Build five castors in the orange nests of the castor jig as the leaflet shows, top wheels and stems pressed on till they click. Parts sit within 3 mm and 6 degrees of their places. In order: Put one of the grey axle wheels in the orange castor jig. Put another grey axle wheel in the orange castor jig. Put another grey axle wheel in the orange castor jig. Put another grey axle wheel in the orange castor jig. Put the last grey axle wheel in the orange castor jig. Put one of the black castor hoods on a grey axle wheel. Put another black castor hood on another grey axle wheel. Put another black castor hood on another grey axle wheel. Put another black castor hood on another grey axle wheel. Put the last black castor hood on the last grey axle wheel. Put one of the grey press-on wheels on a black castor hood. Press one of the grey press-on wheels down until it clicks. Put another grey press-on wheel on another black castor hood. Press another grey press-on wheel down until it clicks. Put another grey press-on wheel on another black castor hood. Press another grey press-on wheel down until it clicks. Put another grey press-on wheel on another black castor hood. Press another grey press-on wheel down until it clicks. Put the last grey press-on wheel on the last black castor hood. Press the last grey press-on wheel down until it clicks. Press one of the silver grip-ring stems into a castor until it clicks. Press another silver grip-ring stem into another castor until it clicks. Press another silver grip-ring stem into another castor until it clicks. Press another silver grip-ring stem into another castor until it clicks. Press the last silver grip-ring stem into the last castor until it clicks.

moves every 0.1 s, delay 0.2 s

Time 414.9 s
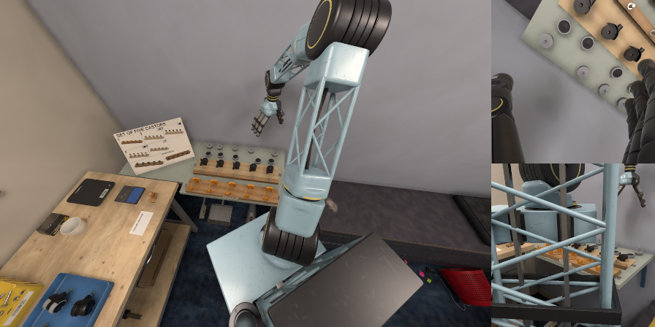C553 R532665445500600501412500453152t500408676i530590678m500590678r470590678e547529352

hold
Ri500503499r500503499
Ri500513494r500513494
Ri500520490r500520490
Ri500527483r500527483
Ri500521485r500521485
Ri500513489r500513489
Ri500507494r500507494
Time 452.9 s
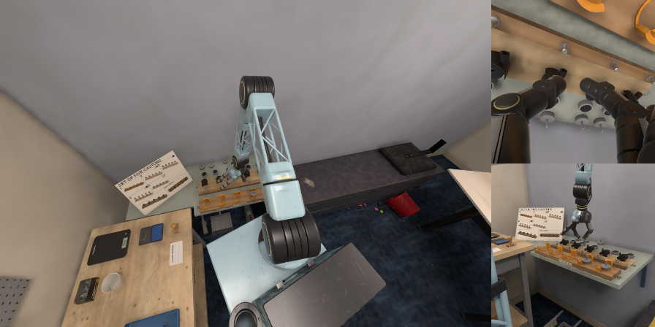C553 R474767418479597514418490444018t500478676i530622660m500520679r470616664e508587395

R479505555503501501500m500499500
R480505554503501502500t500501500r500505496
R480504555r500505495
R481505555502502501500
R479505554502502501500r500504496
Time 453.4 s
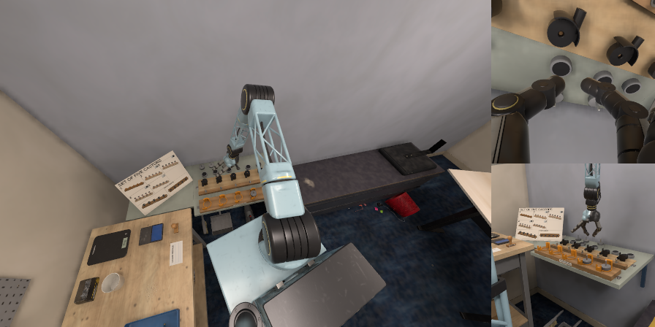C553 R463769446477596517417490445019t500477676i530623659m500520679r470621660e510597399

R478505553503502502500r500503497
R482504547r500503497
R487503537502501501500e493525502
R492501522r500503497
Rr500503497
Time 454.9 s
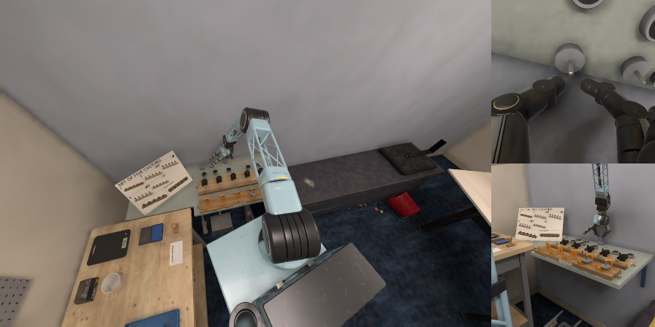C553 R451781479476595521415490448018t500478676i530623658m500520679r470618663e508627403

R501505500501500500500t500505500m500494499
Rt500505500m500494499
R500499500t500505500m500494500
Rt500502499i500501499m500496498
Rt500505497i500499501m500490495r500497502
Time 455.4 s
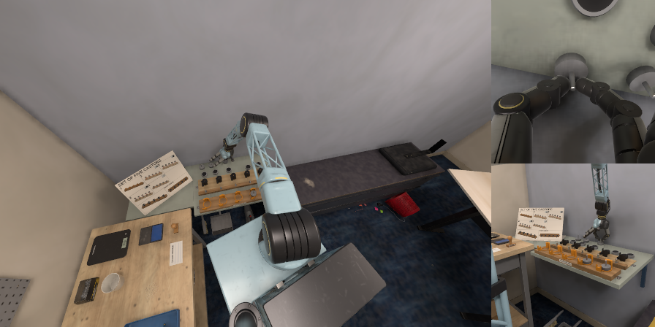C553 R451787479476595521415490448005t500484676i530623658m500513678r470625657e508632403

Rt500509495i500494505m500485492r500493506
R500493500t500510495i500491507m500485493r500493506
R500479500t500510496i500491507r500492506
R501463498i500492506r500492506
R503453493i500492505m500485493r500492506
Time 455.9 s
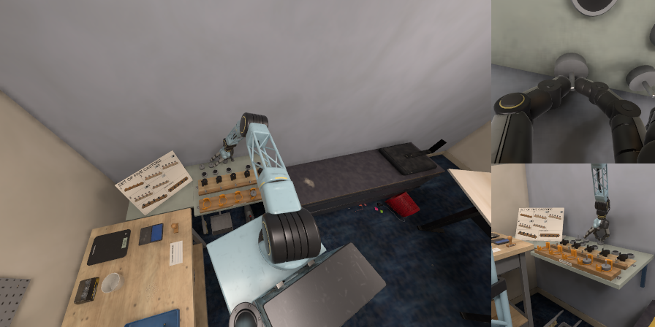C553 R451786479476595521415490448002t500485675i530617663m500511678r470619662e508631403

R507455482i500493504r500492505
R512467466499499500500i500494503r500492505
R517483453i500493504
R519493448499498500500i500493504r500494503
R520498447
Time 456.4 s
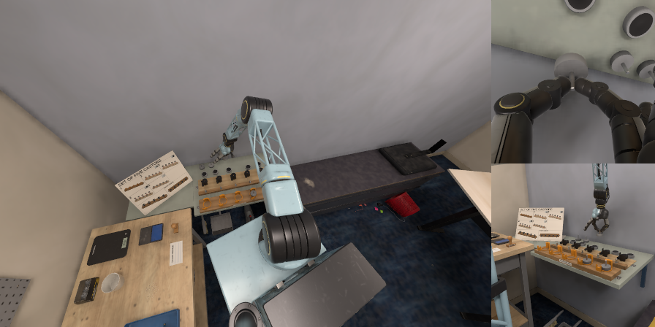C553 R454767473475594522416490447002t500485675i530605671m500511677r470606671e510608402

R519499447i500496502r500495502
R519500446499499500500r500495502
R519499447499498500500
R520500447i500498501r500496502
R520499447500498500500e499486495
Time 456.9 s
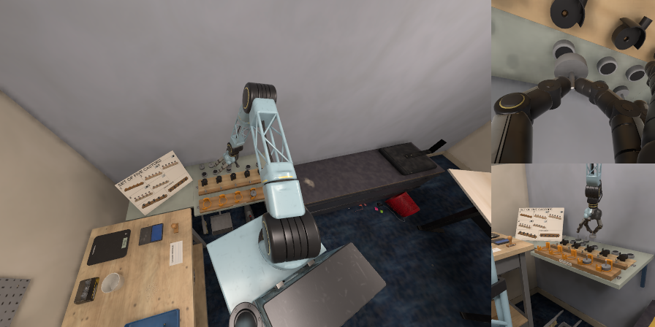C553 R463765449475594522416490446002t500485675i530598675m500511677r470599674e511593398

R519499446e497487495
R519499447e497490496
R519500447499499499500
R520500448499498499500
R518499451
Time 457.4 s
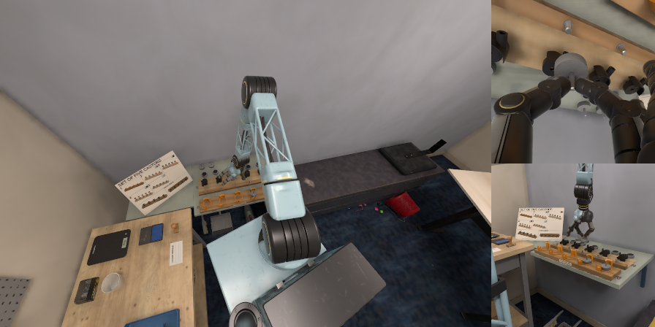C553 R474765419474594521418490444002t500485675i530596676m500511677r470594677e510586396

R515499459
R510499472
R505500486
hold
hold
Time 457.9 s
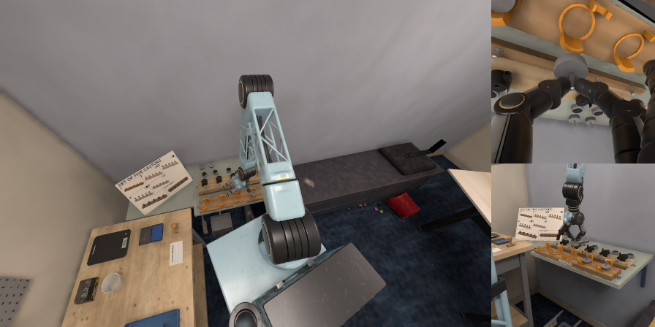C553 R482764398474594520419490442002t500485675i530596676m500511677r470594677e507584394

hold
R502503491
R504507481e498509503
R505513477
R505516481500499499500
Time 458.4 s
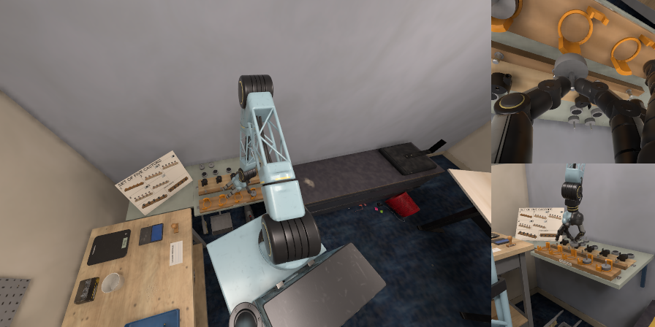C553 R482765396474595520419490442002t500485675i530596676m500511677r470594677e506585394

R503522490
R500525498
R499525502
R500521502t500507497m500489495
R500515501t500503499m500496499
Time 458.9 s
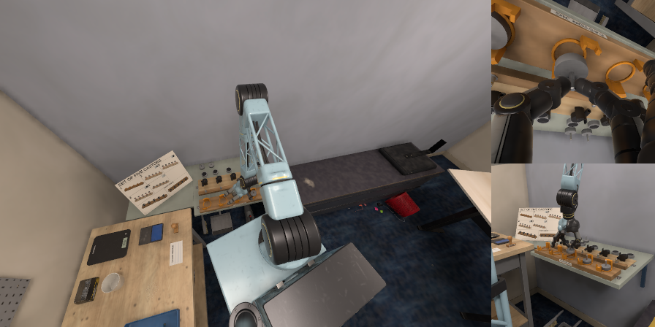C553 R485773388475595520419491441002t500485675i530596676m500511677r470594677e503595397

R500511500t500499500m500501500
R500506501
Rt500499500
Rt500499500m500500499
Rt500497500m500502500
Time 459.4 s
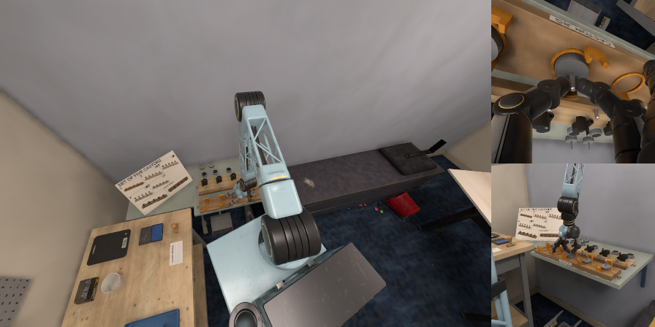C553 R484782388475595520419491442005t500484675i530596676m500513678r470594677e502603399

Rt500493500i500509495m500507500r500510495
Rt500492500i500517490r500517491
R500499500t500492500i500517490r500517490
R500489501i500516489r500516489e506488499
R499475501t500496501i500513490r500514489
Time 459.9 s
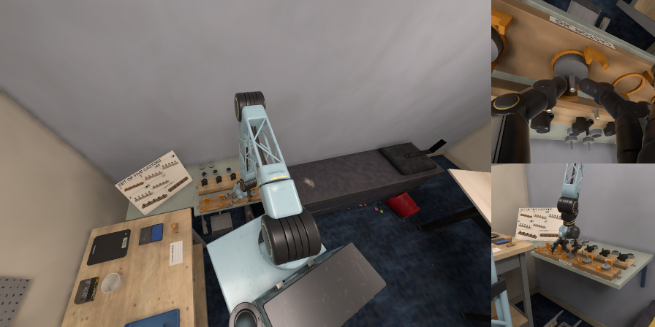C553 R484782388475595520419491442017t500478675i530608670m500519678r470607670e502603399

R495466507r500511492
R488465514499500500500t500502500i500505495
R478477526t500504500r500503498
R471490537t500504500i500502498r500501499
R467500543498500499500
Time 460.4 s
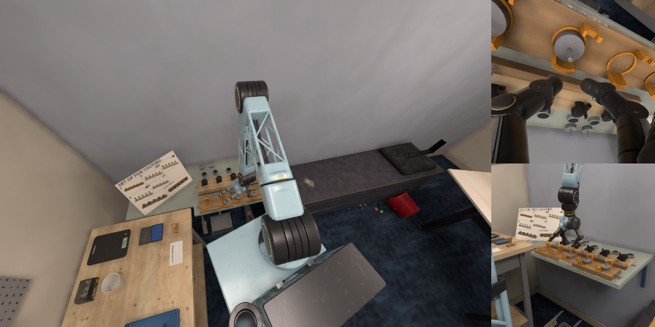C553 R481769392475595519419491442022t500475676i530623658m500520678r470624658e503591396

R465502544r500501499
R464502543499500499500r500503497
R466503543499500499500
R466503543
R466503543499500499500
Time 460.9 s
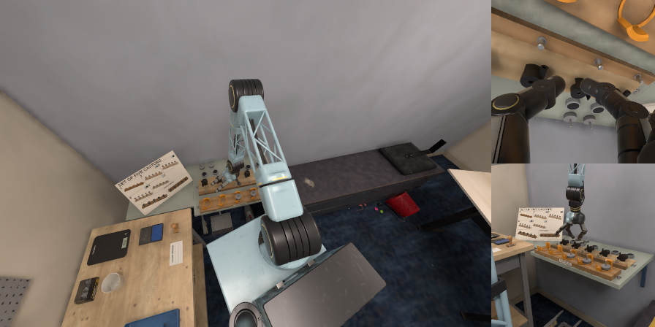C553 R464768413477596517419490442019t500478676i530625656m500520678r470623659e498588394

R465502543
R466502543499500500500
R466502543499501500500
R466502544499501499500
R465503543499500499500e486526502
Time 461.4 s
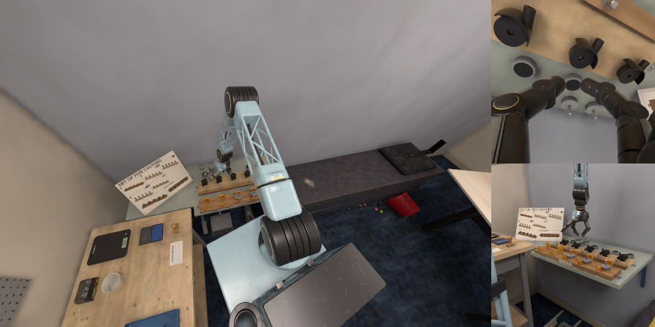C553 R447770435478596514419490442019t500478676i530625656m500520678r470622659e494595395

R464503542e486529502
R466503543499500500500e485532501
R467502543e486535501
R471502537500500500500
R477502529
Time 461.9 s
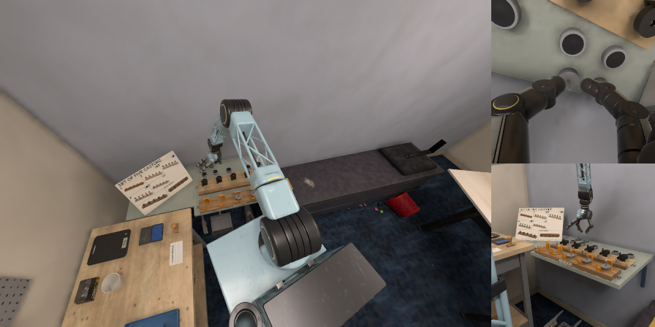C553 R431771455479597512419490443019t500478676i530625656m500520678r470622659e488609396

R486501517500500500500
hold
R499499501
hold
hold
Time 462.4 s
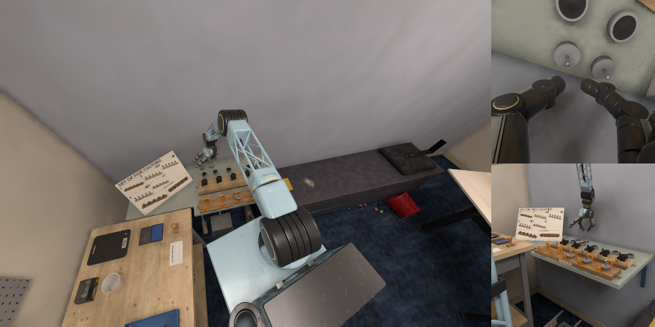C553 R420772467480597510419489443019t500478676i530625656m500520678r470622659e483622396

R500514502
R500526503
R500534502
R499529503t500502500m500499500r500502498
R500522501t500505500m500496500
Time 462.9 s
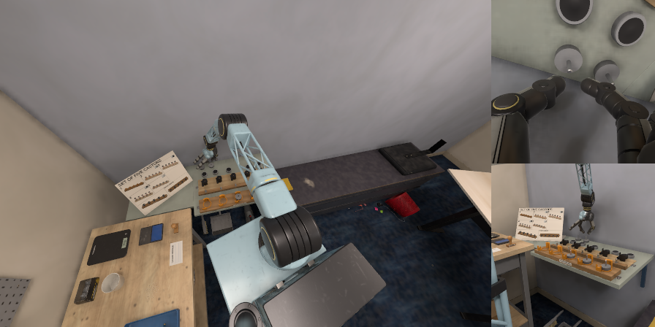C553 R420778468480597511419489443019t500478676i530625656m500520678r470622659e483627396

R500514500
R500507500t500505500m500496500r500503497
Rt500505500m500496500
Rt500505500m500496500
Rt500505500m500495500
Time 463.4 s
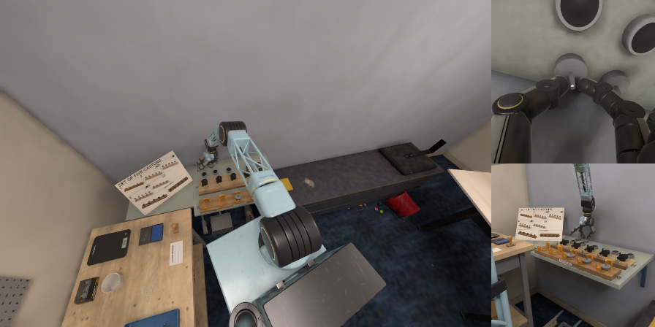C553 R420787468480597511419489443009t500483676i530625656m500516678r470621660e483637395

Rt500501500m500499500
R500492500t500504498i500497503m500493497r500502498
R500479500t500508496i500493506m500487494r500498501
R501463498t500510495i500493506m500484492r500495504
R503453494i500492506r500494505
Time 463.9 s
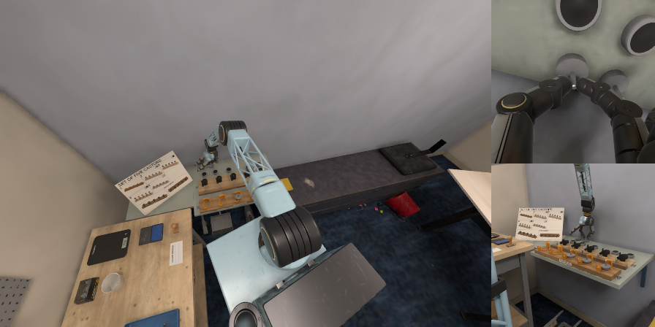C553 R420785468479597511419489443004t500486676i530624658m500513678r470620661e483636395

R507455483t500510496i500492506m500484494r500495503
R513468468i500492506m500485494r500496502
R518483455i500492505r500496502
R520492450i500492505r500492505
R521497449i500492505r500492505
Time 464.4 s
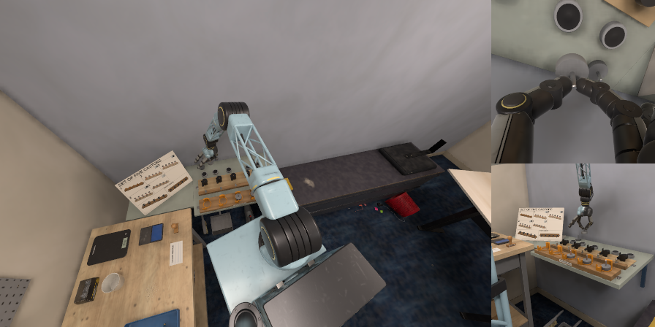C553 R424766459479597512419490443002t500487675i530611668m500512678r470609669e485612395

R521499449i500492505r500493504
R521499449
R520499449
R521499449i500498501r500497501
R521499449
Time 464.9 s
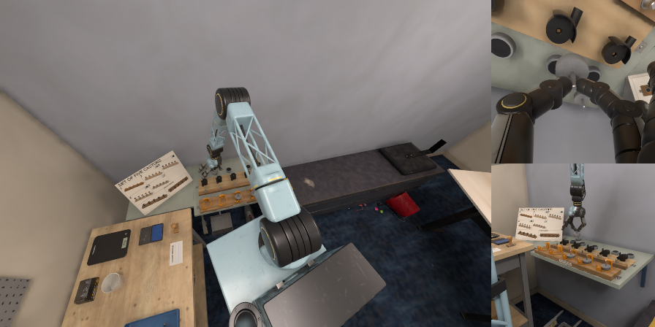C553 R434765436479597512419490443002t500487675i530601674m500512678r470600674e485595392

R521499449r500497501
R520499449i500499500r500497501
R520500449
R520499449i500498500e491491492
R519499454i500497501e493494494
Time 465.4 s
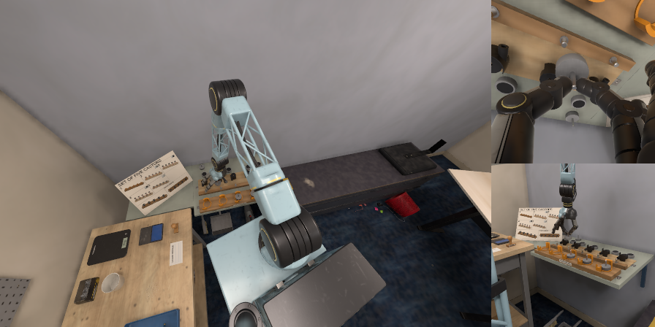C553 R445765408479597512419489443002t500487675i530598675m500512678r470595676e482585387

R516499462e494496495
R511500476
R505500489
R501500497
hold
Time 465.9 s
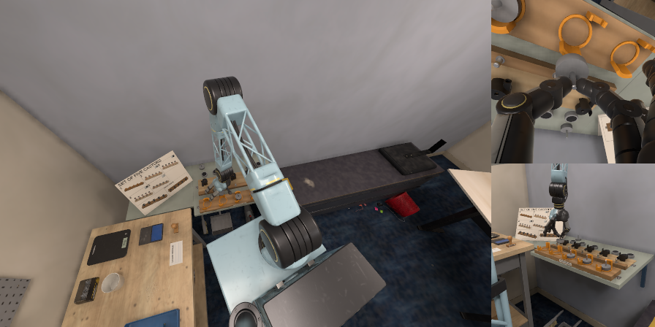C553 R453764389479597512419490443002t500487675i530595676m500512678r470595676e478582384

hold
R502503491
R504506482
R505512478499500499500
R504516482
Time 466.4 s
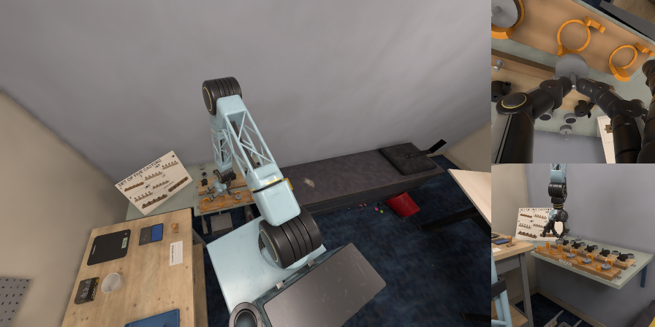C553 R454765386480597511419489443002t500487675i530595676m500512678r470595676e477582383

R503522491
R501525499
R500524502
R499520502t500507497m500488495
R500515501t500502499m500496499
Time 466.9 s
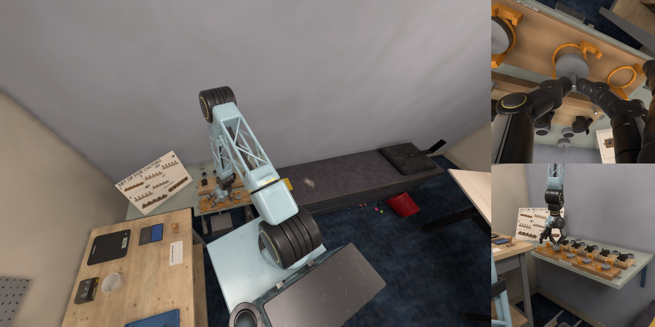C553 R455775381481598510419490443002t500487675i530595676m500512678r470595676e472591384

R500511500t500499500m500501500
R500506500
R500502500t500499500
Rm500501500
Rt500497500m500503500
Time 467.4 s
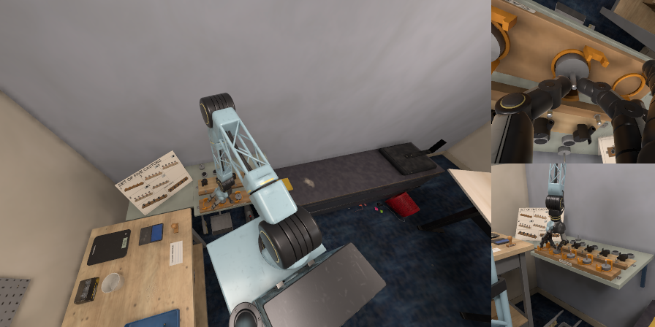C553 R455781382481598510419490443005t500485676i530595676m500514678r470595676e471599386

Rt500493500i500510495m500506500r500510495
Rt500491500i500517491m500505500r500519489
R500498500t500491500i500517490m500502500r500520488
R500487501t500491501i500516489r500518488
R500474503i500513490r500511492e508474496
R496466509500501500500t500497501i500510492r500507494e511465494
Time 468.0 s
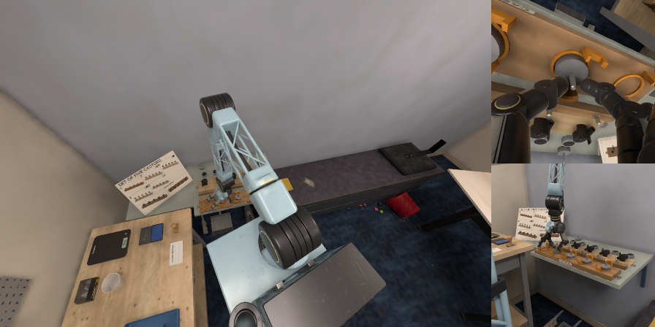C553 R455781382481598510419490443016t500480675i530610668m500520678r470611667e471599386

R491466517500502500500t500502500r500504496
R482477531500504500500t500503500
R476491542500505500500t500503500i500502499
R473500548500506500500t500502500
R473502549500506500500r500501500
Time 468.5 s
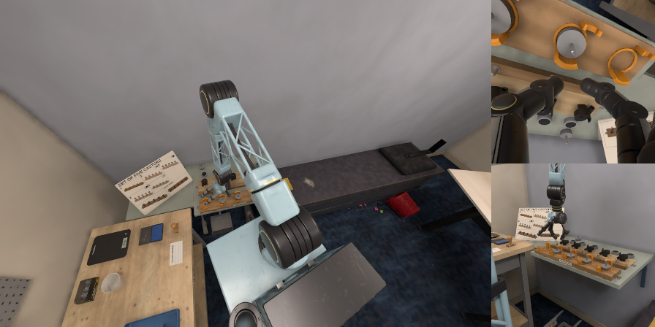C553 R451767389481597511417490445020t500476676i530623658m500519678r470624657e474585383

R473502548501506500500
R473502547501506500500i500501499
R473502548501506500500
R474502549500506500500
R474502549501506501500i500502498
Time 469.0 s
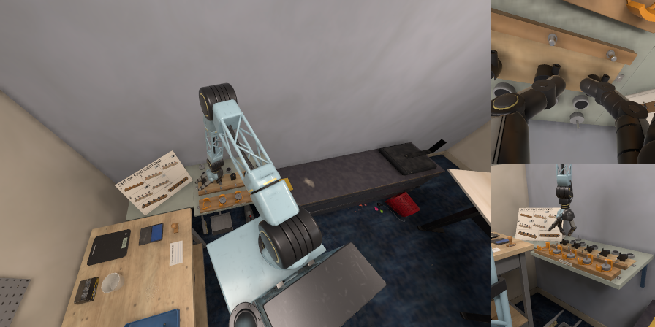C553 R437768413482597513412490454018t500478676i530623658m500519678r470625657e473589384

R474502548501506501500
R473502548501506500500
R473502548501505500500e487526500
R473502548501505500500e487528499
R472501547501506501500e489532501
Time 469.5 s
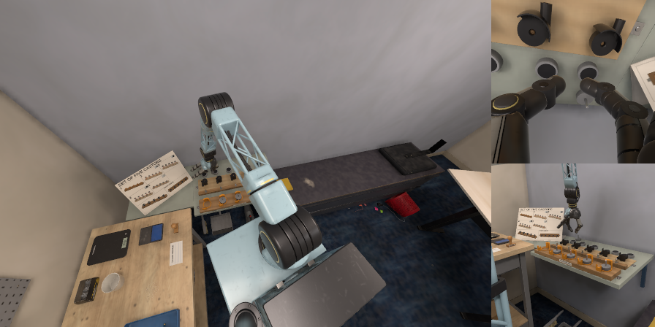C553 R424769437484597515407490464018t500478676i530623659m500519678r470625657e469599385

R470503544501506501500e487535498
R467504538501505501500
R466506523501503500500
R469506507
R480504498
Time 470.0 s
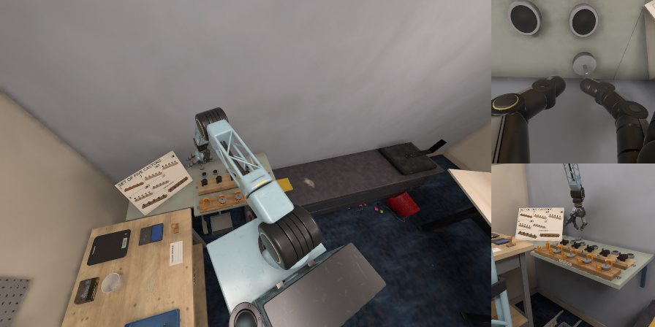C553 R408770460484597516404489473018t500478676i530623659m500519678r470625657e462617385

R492501498
R500500500
hold
hold
R500513501
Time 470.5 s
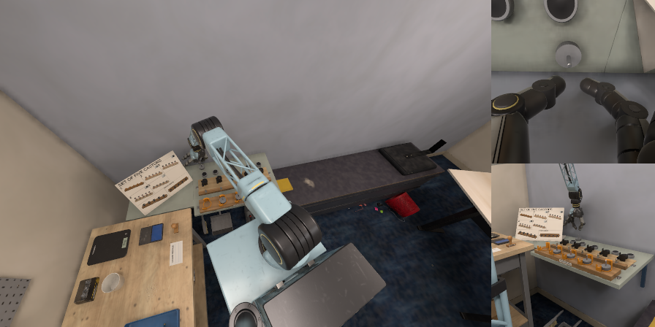C553 R400772462485597517404490474018t500478676i530623659m500519678r470625657e458624382

R500527503
R500535503
R499530503t500501500i500502498m500499500
R500521501t500504500m500495500
R500514500
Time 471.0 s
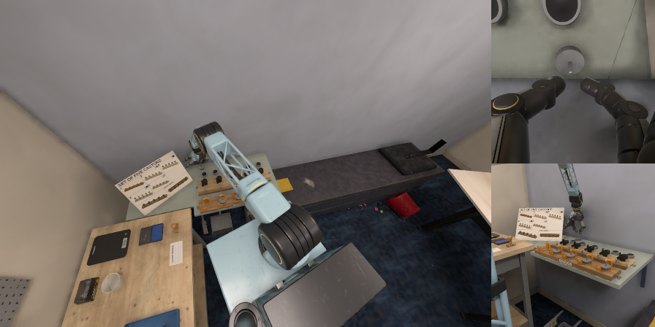C553 R400780462485597517404490474018t500478676i530623659m500519678r470625657e458633382

R500507500t500504500m500495500
Rt500504500m500495500
Rt500504500m500495500
Rt500504500m500495500
Rt500501500m500497499
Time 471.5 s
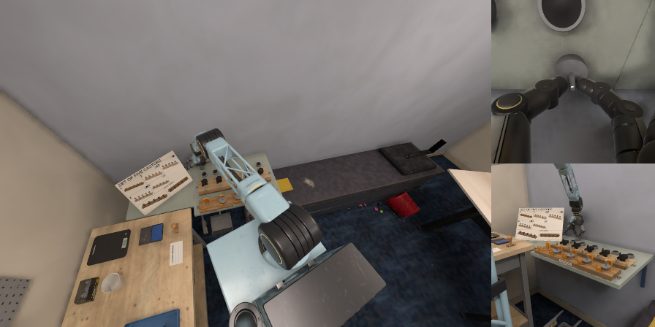C553 R400787463485597517404490474007t500483675i530622660m500513678r470625657e459640382

R500492500t500504498i500500499m500491496r500497502
R500477500t500508496i500496503m500486493r500493506
R503461502t500510496i500493506m500485493r500493506
R510453502t500510496i500494505m500485493r500492506
R519458496i500495503r500492506
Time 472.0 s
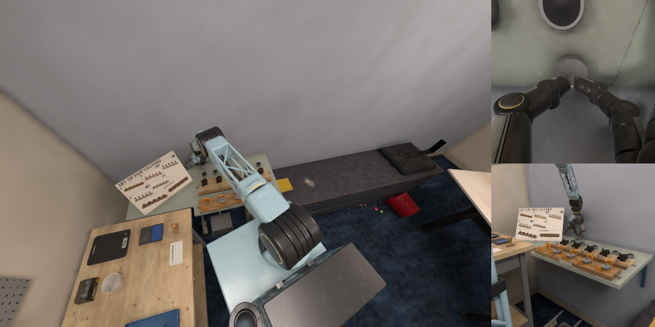C553 R400783463485597518404490474003t500484675i530618663m500511678r470622660e459636382

R527472483499498500500i500496503r500492506
R527486467499496500500i500498501r500492505
R520494453500494500500r500492505
R512497446500493499500r500492505
R510498442499493499500i500496502r500492504
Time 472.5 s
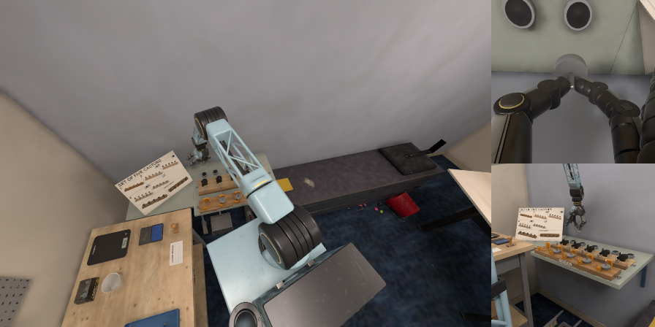C553 R409767457484597517405489471002t500485675i530608670m500510678r470609669e463611384

R510498444499493499500i500494503
R511499444499493500500
R510499443499493500500i500494503r500495502
R510498443499493500500i500494503
R510498443499493499500
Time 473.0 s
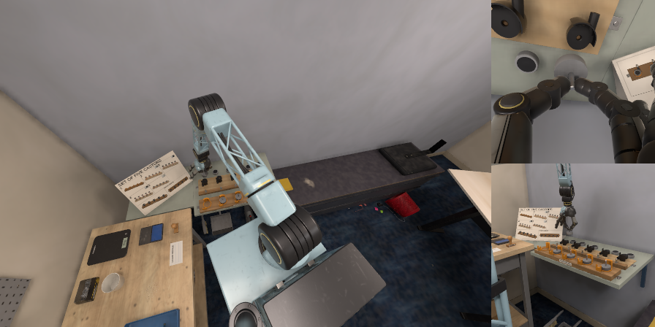C553 R415766429482597516409490460002t500485675i530603673m500510678r470599675e462595380

R511499444499494499500i500496502
R510499444499494500500
R511499444500493500500
R510498448500493500500e490490487
R508498457499495499500
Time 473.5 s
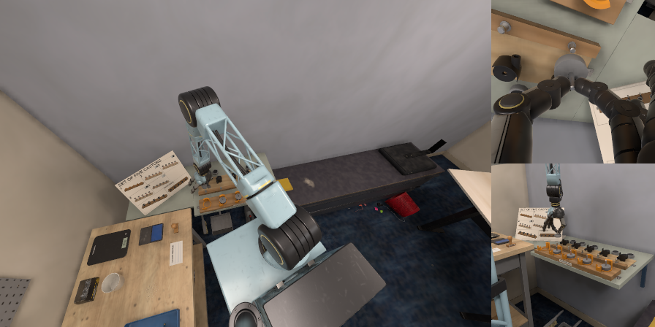C553 R421765400480597513414490450002t500485675i530596676m500510678r470595676e458586373

R505499472499497499500
R502500488
R500500497
R500500500
hold
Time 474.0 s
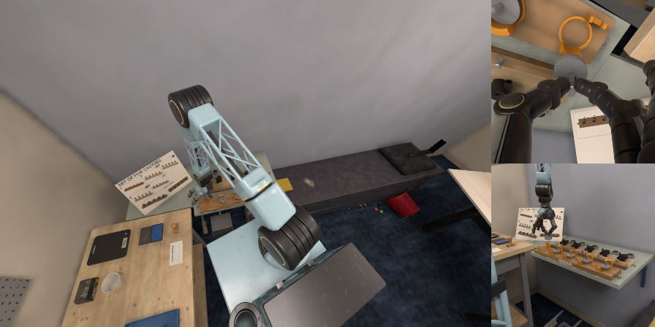C553 R424764382480597512418490443002t500485675i530596676m500510678r470595676e454583368

R501500499
R502503490
R503506481
R504511477500500499500
R503516481
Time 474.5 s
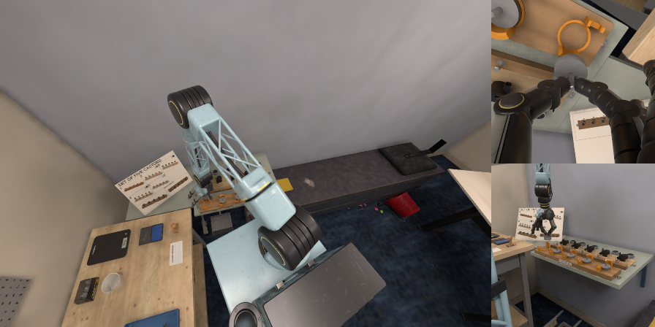C553 R424765380480597511418490443002t500485675i530596676m500510678r470595676e453583367

R502522490
R501525499
R500524503
R500521502t500507497i500499500m500489495
R500516501t500503499m500496499
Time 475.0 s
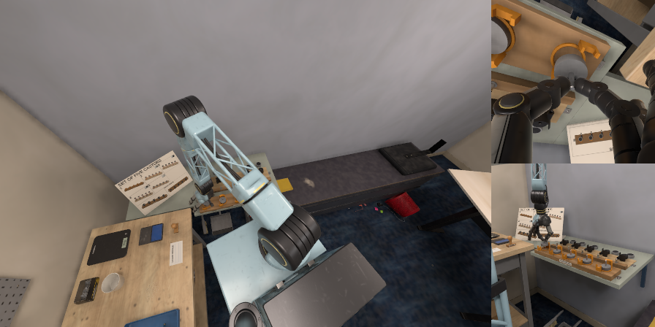C553 R425774373481597511418491443002t500485675i530596676m500510678r470595676e447591366

R500512501t500499500i500501500m500501500
Ri500501500
Rt500499500
Rt500499500m500501500
Rt500497500m500503500
